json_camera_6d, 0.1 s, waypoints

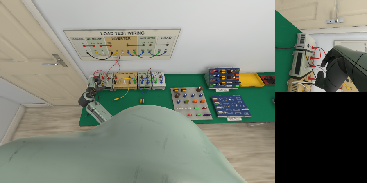R -280 -63 866, 50 -20 85, -71 -65 27, 6, tips 22 39 129, 24 74 130, 8 53 89, -13 48 80. Base. Head 15 61. Camera 884, 0 -48 -88
{"arm": {"position": [-0.280, -0.063, 0.866], "rotation": [-0.501, 0.731, 0.464, -0.708, -0.654, 0.265], "gripper": 0.006, "thumb": [0.022, 0.039, 0.129], "index": [0.024, 0.074, 0.130], "middle": [0.008, 0.053, 0.089], "ring": [-0.013, 0.048, 0.080]}, "base": [0.000, 0.000, 0.000], "head": [0.263, 1.072]}

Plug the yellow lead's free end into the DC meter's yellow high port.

{"arm": {"position": [-0.260, -0.052, 0.853], "rotation": [-0.600, 0.718, 0.354, -0.672, -0.692, 0.264], "gripper": 0.007, "thumb": [0.022, 0.039, 0.128], "index": [0.023, 0.074, 0.130], "middle": [0.007, 0.053, 0.089], "ring": [-0.013, 0.049, 0.079]}, "base": [0.000, 0.000, -0.001], "head": [0.265, 1.072]}
